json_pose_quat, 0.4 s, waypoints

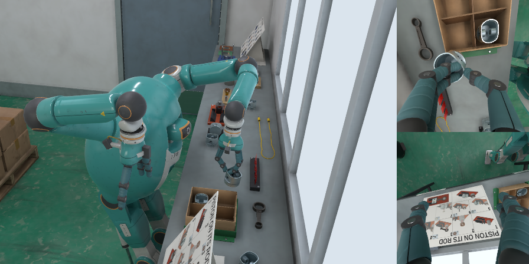R 203 -526 337, 0 0 -100, 0 100 0, 126, tips 0 -75 146, 12 74 147, -12 74 147. L 372 -81 147, 0 -6 -100, -100 2 0, 3, tips 0 9 144, 12 -11 146, -12 -12 146. Base. Camera 575 -1295 982, -23 84 -49, 96 29 5
{"right": {"position": [0.203, -0.526, 0.337], "rotation": [0.002, 0.000, 1.000, -0.001], "gripper": 0.126, "thumb": [0.000, -0.075, 0.146], "index": [0.012, 0.074, 0.147], "middle": [-0.012, 0.074, 0.147]}, "left": {"position": [0.372, -0.081, 0.147], "rotation": [0.023, 0.700, -0.713, 0.021], "gripper": 0.003, "thumb": [0.000, 0.009, 0.144], "index": [0.012, -0.011, 0.146], "middle": [-0.012, -0.012, 0.146]}, "base": [0.000, 0.000, 0.000]}

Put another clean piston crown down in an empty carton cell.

{"left": {"position": [0.375, -0.200, 0.140], "rotation": [0.020, 0.509, -0.859, 0.045], "gripper": 0.000, "thumb": [0.000, -0.013, 0.132], "index": [0.012, 0.010, 0.135], "middle": [-0.012, 0.007, 0.138]}}
